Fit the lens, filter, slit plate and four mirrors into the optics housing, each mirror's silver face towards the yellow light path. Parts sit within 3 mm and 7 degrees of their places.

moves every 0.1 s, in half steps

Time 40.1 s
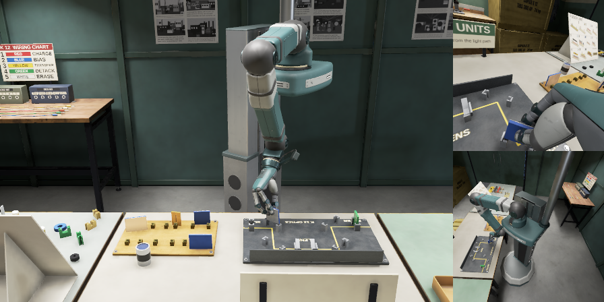C521 R532662550529588463417504445002t516536625i521552626m504555625e522540546

R497508503500502500500
R497508503
R499508501
R503512497500498500500
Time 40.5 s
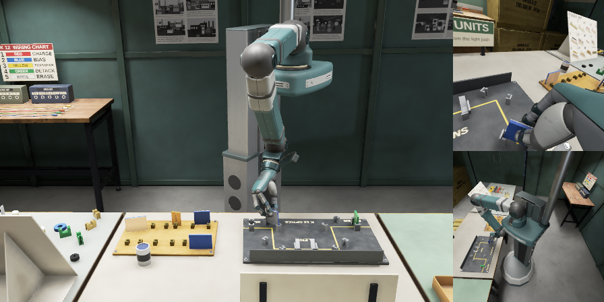C521 R532664550529588462416504445002t515536625i520552626m504556625e521542547

R506516495
R504518496500498500500
R501516499
R500510500
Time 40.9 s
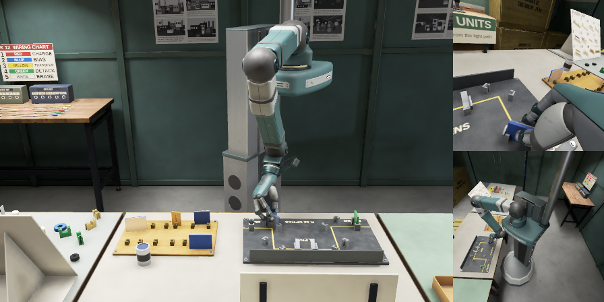C521 R533668549529588463417504444002t515536625i520552626m504555624e523545546

hold
hold
Rt501506498i500499499
Rt499500500i500501500m500499500
R500500500t500498500i500502501m500502500
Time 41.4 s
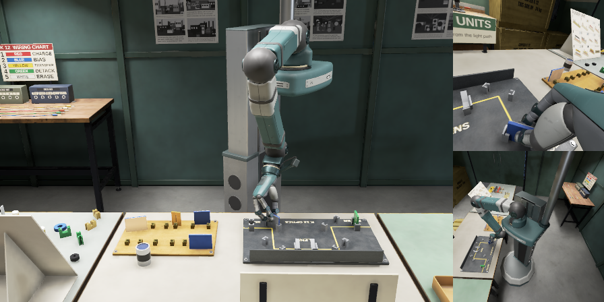C521 R533668549529588463417504444004t515535625i520551626m504555624e522545547

Rt500496500i500505501m500505500
Rt501492499i500516500m500511500
Ri500513498m500507500
Rt500497500i500512499m500503501
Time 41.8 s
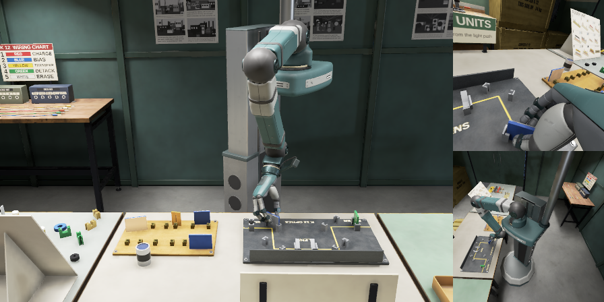C521 R533668549529588463417504444021t515527624i520563625m504564624e522545547

Rt500501500i501503500m500500501
hold
hold
hold
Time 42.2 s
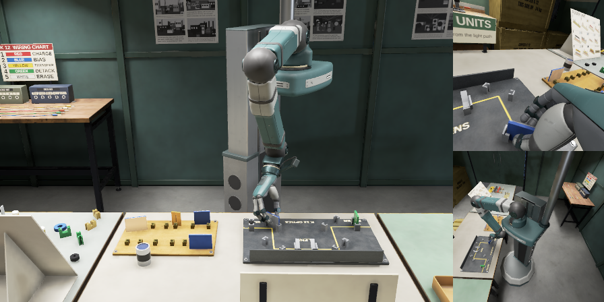C521 R533668549529588463417504444020t515529624i521565626m504564625e522545547

R500486500t500493500i500506499m500507500
R500470500
R497450500500500503500i500505500
R492434500501498504500
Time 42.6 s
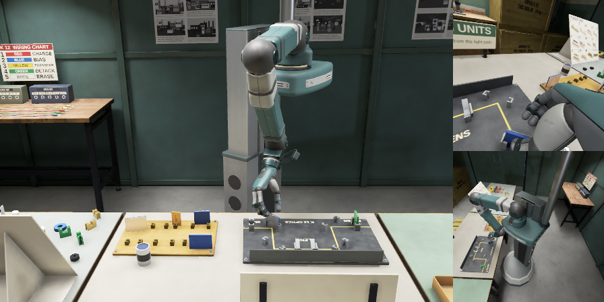C521 R532659549528589463417503444033t515523624i521571625m504571625e522539546

R479442498504496510500
R462462497505492517500
R444482495507486529500
R425494493513482537500
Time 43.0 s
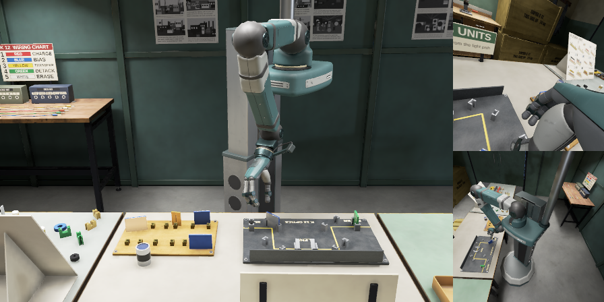C521 R522652549515594470423492437034t515522624i521571626m504571625e516528549

R414498492517478542500
R408498492521476543500
R407500494522474545500
R405500492522472545500
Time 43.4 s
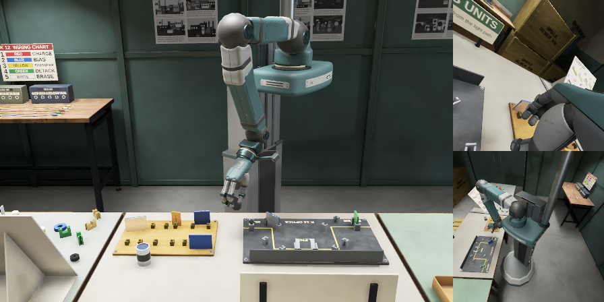C521 R501652547487598485441481422034t515522624i521571626m504571625e505523557

R407502494527472543500
R405502495529472544500
R407502496529472544500
R411506495528472542500
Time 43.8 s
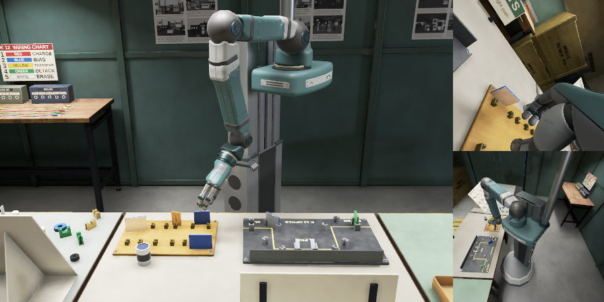C521 R479653546458591499466484407034t515522624i521571626m504571625e498521563

R425514496525476536500
R438520498522480529500
R458520498515488519500
R476516500510492510500
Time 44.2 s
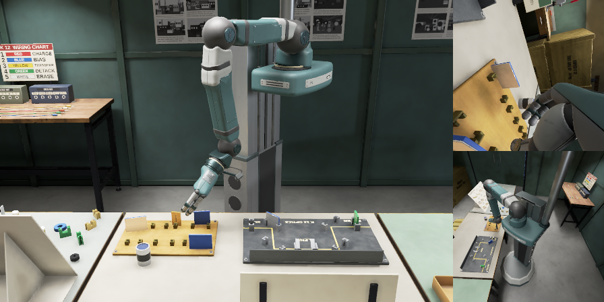C521 R467656546442581505480492402034t515522624i521571626m504571625e494525566

R490508501
hold
R500500500500500500500
hold
B499500499
B496500490
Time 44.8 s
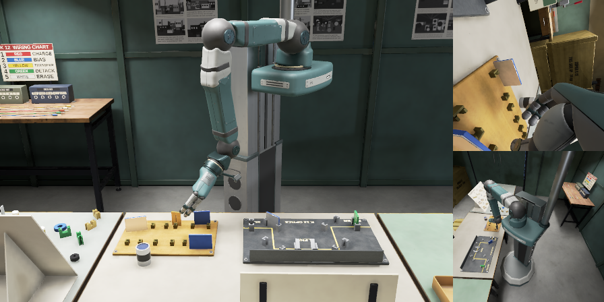C521 R466657546440580506482493402034t515522624i521571626m504571625e493527567

B490500476
R497500503 B486500467
B489500472
hold
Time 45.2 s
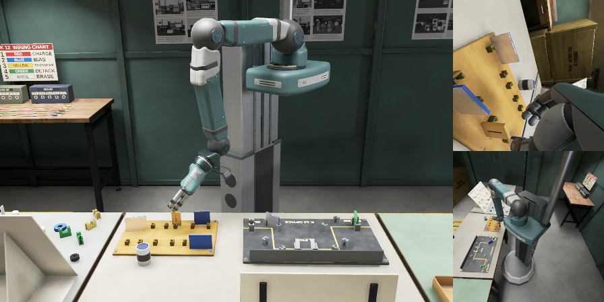C521 R455657556441580510474493404034t515522624i521571626m504571625e484527574

R506500497
hold
hold
hold
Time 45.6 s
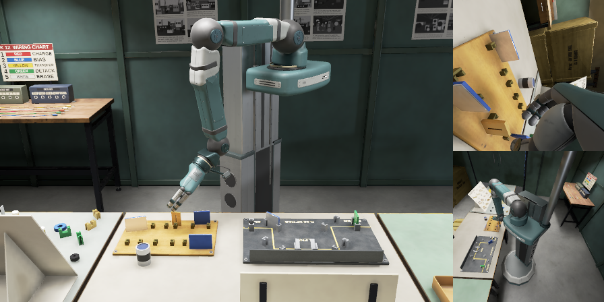C521 R455657556441580510474493404034t515522624i521571626m504571625e484527574

hold
R501508499t500503500i500497500m500497500
R500520500t500505500i500494500m500495500
R500534500t500505500i500494500m500495500
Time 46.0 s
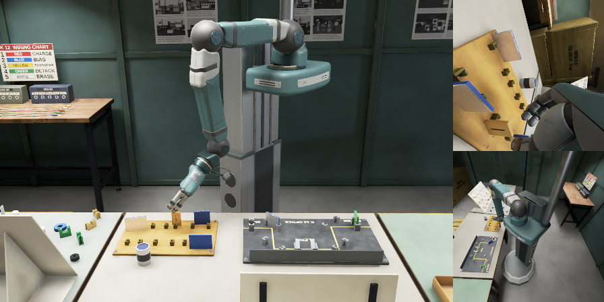C521 R455659555441580510474493404031t515524624i521569626m504569625e484529574

R500542500t500504500i500494500m500495500
R500536500t500504500i500494500m500495500
R500524500t500504500i500494500m500495500
Rt500504500i500494500m500495500
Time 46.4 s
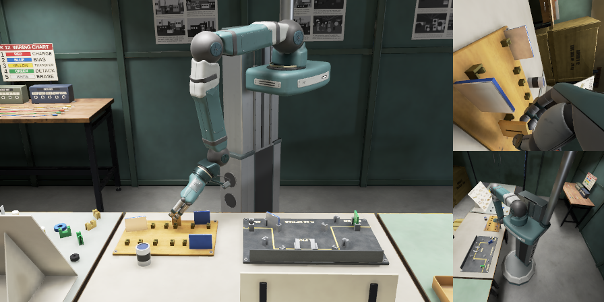C521 R455667556441580510474493404017t515530624i521561626m504562625e484536574

R501502499t500504500i500493500m500495500
Rt500504500i500493500m500495500
Rt500504500i500493499m500495500
Rt499504500m500494500
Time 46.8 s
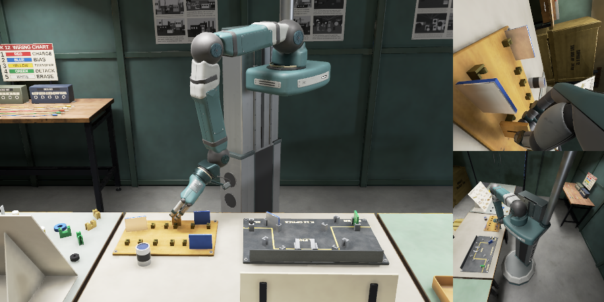C521 R455667555441580510474493404005t516534624i521553626m504556626e484537573

Rt499500500i500498500m500495500
Rt500504499i499496499m500500499
Rt501508497i499493497m500500498
Rt501509497
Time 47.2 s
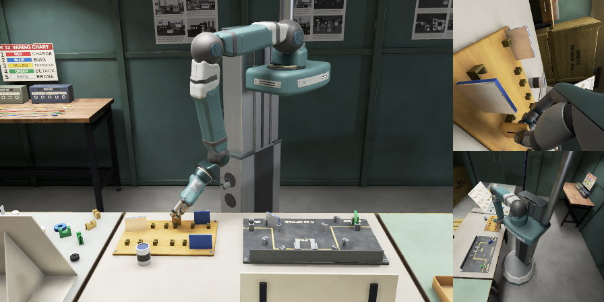C521 R455667555441580510474493404003t515534625i521551626m504554625e484537573

Rt501510497m500497499
Rt501509498i499494498
hold
Ri499493498
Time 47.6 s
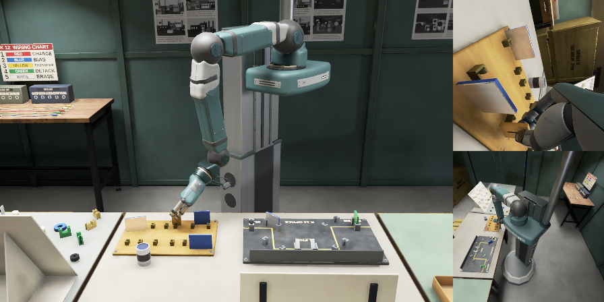C521 R455667555441580510474493404002t515536624i521552626m504554625e484537573

hold
hold
R500486500
R499470501
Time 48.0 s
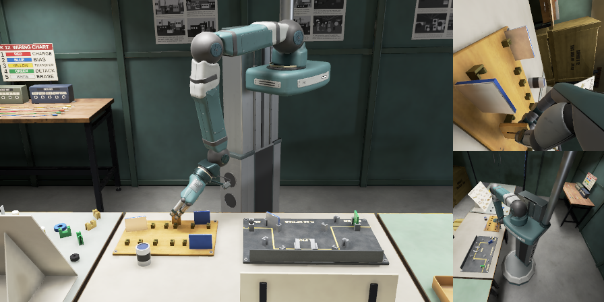C521 R455666555441580510474493404002t515535625i521551626m504554625e484535573

R499446501
R500428500
R502432491499498501500
R506446481499494501500
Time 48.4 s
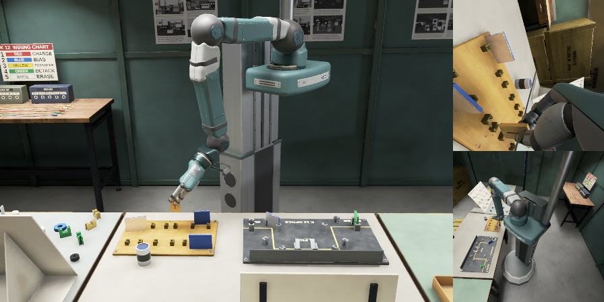C521 R455653555441580510475493404002t515535625i521551626m504554625e485522574

R510470463501490501500
R513490444500486503500
R518498427499484504500
R523500413500480503500
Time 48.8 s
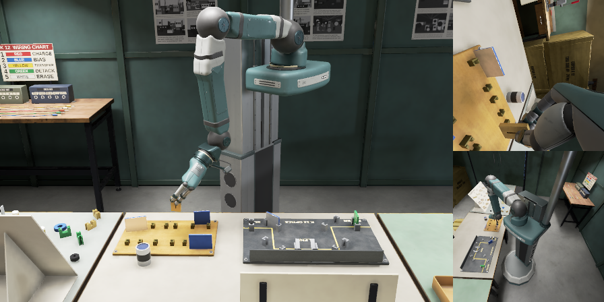C521 R458649543438579504484492402002t515535625i521551626m504554625e490519568

R527500405500480503500
R527500403497480503500
R527500403497482503500
R526500407499482504500
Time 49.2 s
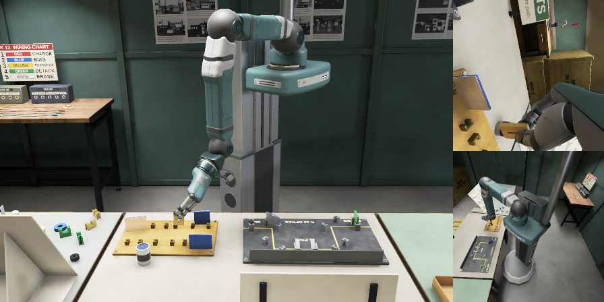C521 R463649522437577494499492400002t515535625i521551626m504554625e499520560

R525500420499484504500
R521500435499488501500
R514498456499492501500
R509498473
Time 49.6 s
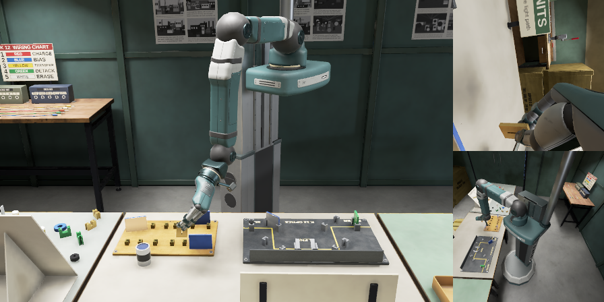C521 R467649507436575488509491401002t515535625i521551626m504554625e504522556

R507500487
R504500496
R501498499500500500500
hold
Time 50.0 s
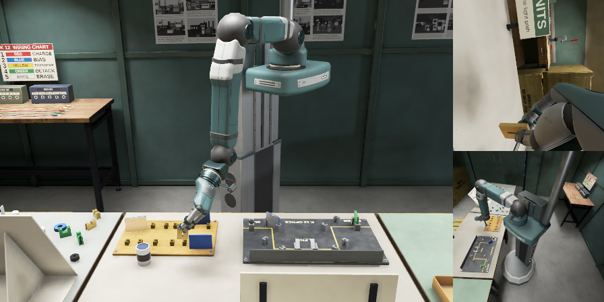C521 R468649506436576487510491401002t515535625i521551626m504554625e505523556

hold
B497500503
B491500508
B484500514
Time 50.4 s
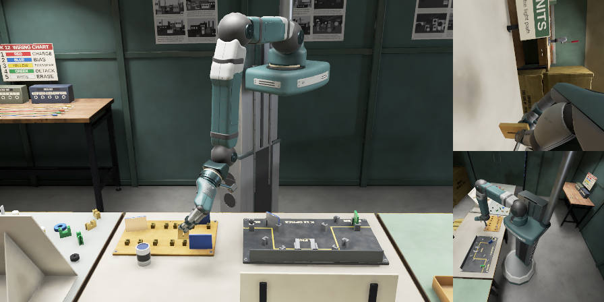C521 R468649505436575486511491401002t515535625i521551626m504554625e505522556

B477500519
B471500524
R501500501 B466499529
B461499535
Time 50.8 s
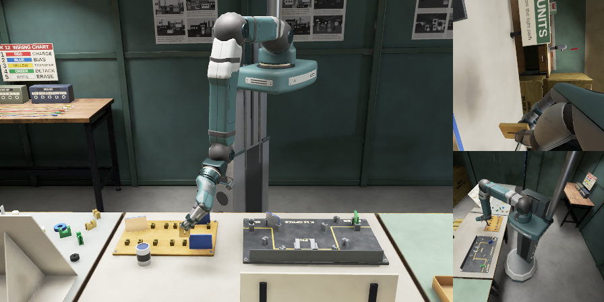C521 R469649508437576482517491402002t515535625i521551626m504554625e502522561

B455499539
B450498544
R500500500 B445498551
B442497554
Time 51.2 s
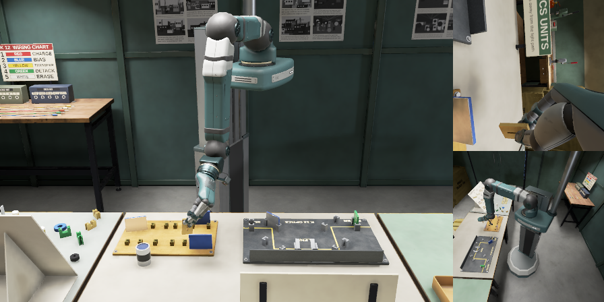C521 R470649513441576473532491406002t515535625i521551626m504554625e495523570

Rt502509497m500499499 B438497558
B435496560
R500500500500500500500 B432496562
B431496563
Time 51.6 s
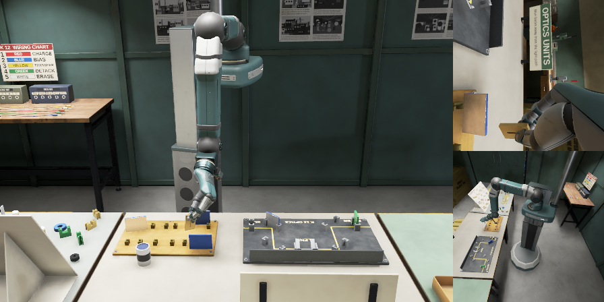C521 R472649520447576462549491413002t515536624i521551626m504554625e485523580

B429496563
B428496565
B428495566
B429495566
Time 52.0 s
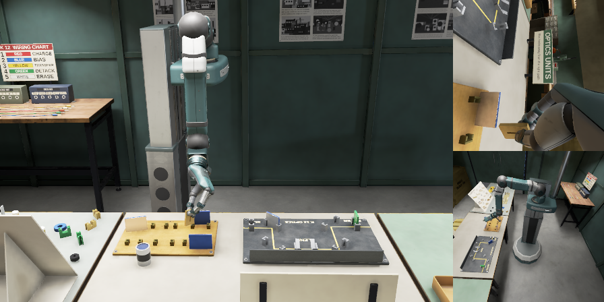C521 R471649527456576452566491425002t515536624i521551626m504554625e472523589

B430495563
B432496561
B434496559
B437496558
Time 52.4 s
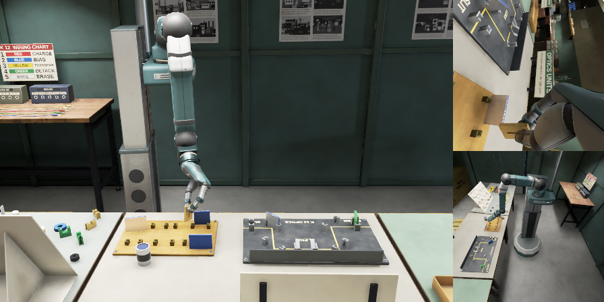C521 R469649534466576444579491439002t515536624i521551626m504554625e458523595

B440496555
B444497550
B448497545
B453497542
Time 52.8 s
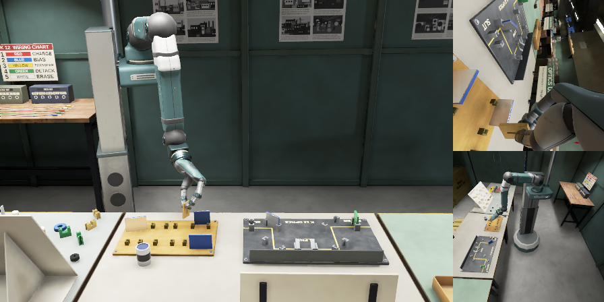C521 R466649539475576439588491453002t515536624i521551626m504554625e446523597

B458498537
R500498498 B464498529
B469498525
R500500500 B475499519
